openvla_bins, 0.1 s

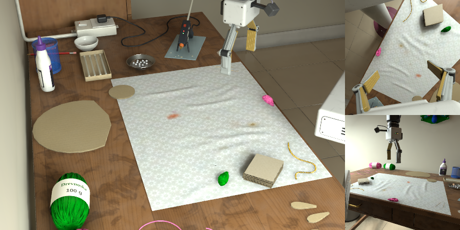R 173 -139 1353, 2 84 55, -51 48 -71, 144. Camera 805, -2 -84 -55

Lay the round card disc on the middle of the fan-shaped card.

126 128 129 128 128 128 232
